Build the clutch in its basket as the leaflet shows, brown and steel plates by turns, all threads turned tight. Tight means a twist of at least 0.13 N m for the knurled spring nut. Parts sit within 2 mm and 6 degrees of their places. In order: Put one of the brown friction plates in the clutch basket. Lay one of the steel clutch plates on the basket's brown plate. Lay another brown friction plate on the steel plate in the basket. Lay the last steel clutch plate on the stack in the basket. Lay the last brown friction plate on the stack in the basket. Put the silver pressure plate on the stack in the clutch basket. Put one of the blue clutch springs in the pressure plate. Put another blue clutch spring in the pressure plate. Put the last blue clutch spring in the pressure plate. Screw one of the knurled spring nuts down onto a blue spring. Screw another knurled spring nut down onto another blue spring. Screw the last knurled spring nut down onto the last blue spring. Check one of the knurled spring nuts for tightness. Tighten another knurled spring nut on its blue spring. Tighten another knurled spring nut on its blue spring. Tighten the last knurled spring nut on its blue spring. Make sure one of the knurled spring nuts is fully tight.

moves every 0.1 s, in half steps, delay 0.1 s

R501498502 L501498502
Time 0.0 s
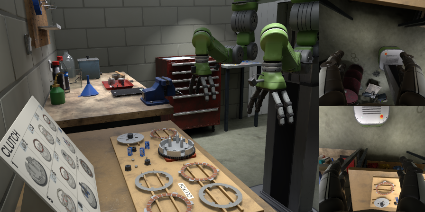C514 R547567559500600500537500407126t518426647i518574647m482574647r482426647e595528614 L590567473500600500463500593126t518574647i518426647m482426647r482574647e638529528

R510502510 L498498507500502500500
R524508522e516516518 L495500514500504500500
R536512536e528524531 L491500522500508500500
R545514544e536530538 L490500527500510500500e498500504
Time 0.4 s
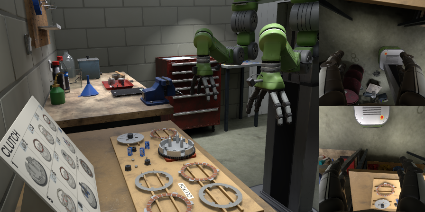C514 R550568562500600500537500407126t518426647i518574647m482574647r482426647e597529616 L589567474500600500464500593126t518574647i518426647m482426647r482574647e638529529

R555518551e543528548 L485498531498510501500
R561524557 L482502533498512501500
R565526561 L482502536500514500500
R567526565 L480500537500514500500
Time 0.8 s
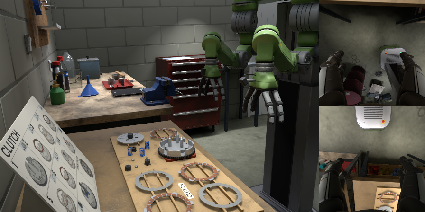C514 R561572572500600499537500407126t518426647i518574647m482574647r482426647e606535626 L586568480500600499472501596126t518574647i518426647m482426647r482574647e638531531

R572528568 L480502540500514500500
R576528570 L478502541500514500500
R578530572 L478502541501516502500
R578530572 L477502539501516502500
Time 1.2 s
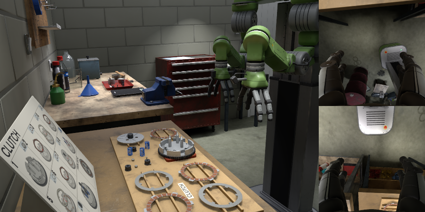C514 R576577585499600499537500407126t518426647i518574647m482574647r482426647e619540641 L581568488500600499482501598126t518574647i518426647m482426647r482574647e638531534

R576530570 L477502539500516500500
R574528567 L478502538500514500500
R570528565 L480502537500514500500
R568528562 L480502534501514502500
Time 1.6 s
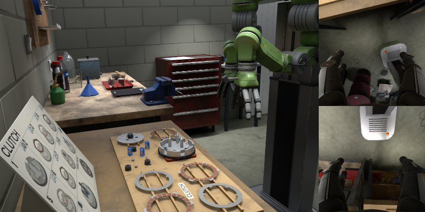C514 R591583599499600499537500407126t518426647i518574647m482574647r482426647e630544659 L576569496500600499493501600126t518574647i518426647m482426647r482574647e637532536

R563526558 L481502531501512502500
R556522553 L484502529500512500500
R549518543 L488502524500510500500
R540514535 L490500520500508500500
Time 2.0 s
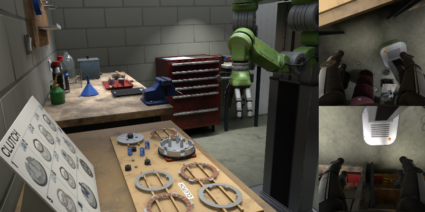C514 R603588611500600500537500407126t518426647i518574647m482574647r482426647e635545676 L573569503500600499503501600126t518574647i518426647m482426647r482574647e636532538

R528510524 L492500513
Re496494518 Le494508499
hold
hold
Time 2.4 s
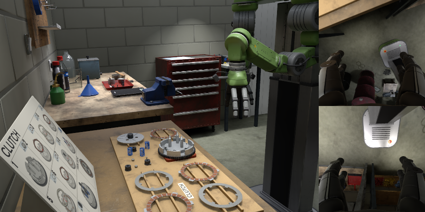C514 R608590615500600500537500407126t518426647i518574647m482574647r482426647e634544685 L571569505500600499505501600126t518574647i518426647m482426647r482574647e636533538

hold
hold
hold
R503500500
L503500500
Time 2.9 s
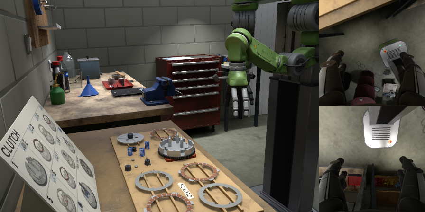C514 R608590615500600500537500407126t518426647i518574647m482574647r482426647e634544685 L571569505500600500505500600126t518574647i518426647m482426647r482574647e636533538

hold
hold
hold
B503501500
B510502500
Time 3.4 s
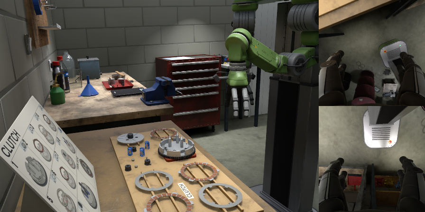C514 R608590615500600500537500407126t518426647i518574647m482574647r482426647e634544685 L571570505500600500505500600126t518574647i518426647m482426647r482574647e636533538

B521505500
B532507500
L491504494502502499500 B542510500
B550512500
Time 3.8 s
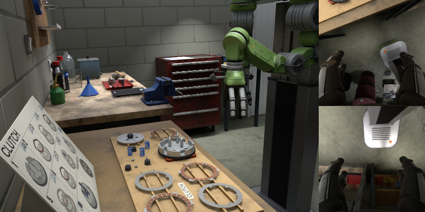C514 R603589611500600500537500407126t518426647i518574647m482574647r482426647e627544681 L566569501499600499505501600126t518574647i518426647m482426647r482574647e629533534

B556513500
B559514500
B561514500
B561514500
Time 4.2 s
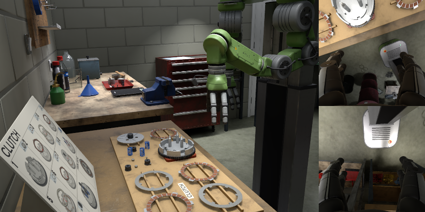C514 R583590597500600500537500407126t518426647i518574647m482574647r482426647e609544668 L546569487500600500506500600126t518574647i518426647m482426647r482574647e611533521

L503500500 B559514500
B555513500
B549511500
B541509500
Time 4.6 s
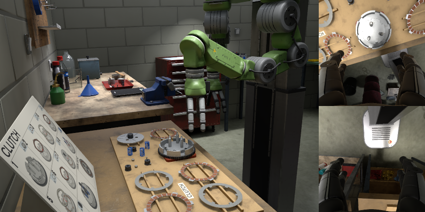C514 R562590582500600500537500407126t518426647i518574647m482574647r482426647e588544653 L526570473500600500506500600126t518574647i518426647m482426647r482574647e590533506

B532508500
B522505500
B511503500
hold
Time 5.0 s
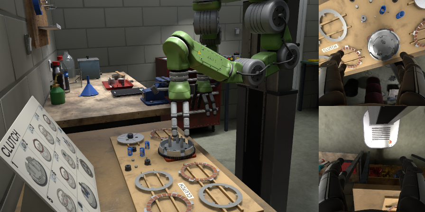C514 R550590574500600500537500407126t518426647i518574647m482574647r482426647e576544645 L514570464500600500506500600126t518574647i518426647m482426647r482574647e579533498

hold
hold
hold
hold
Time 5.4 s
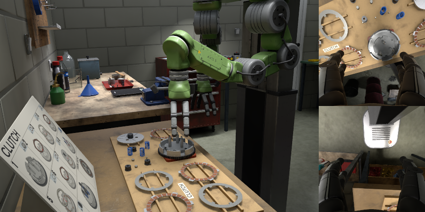C514 R551590574500600500537500407126t518426647i518574647m482574647r482426647e576544645 L514569464500600500506500600126t518574647i518426647m482426647r482574647e578533497

hold
hold
L503498500
hold
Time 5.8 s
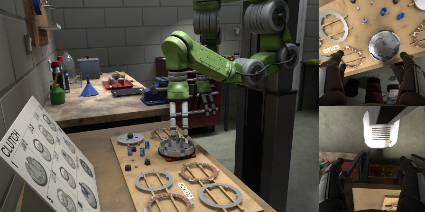C514 R550590574500600500537500407126t518426647i518574647m482574647r482426647e576544644 L513570464500600500506500600126t518574647i518426647m482426647r482574647e578533497

hold
L508502487500516500500
L516506471500536500500
L523518453500560500500
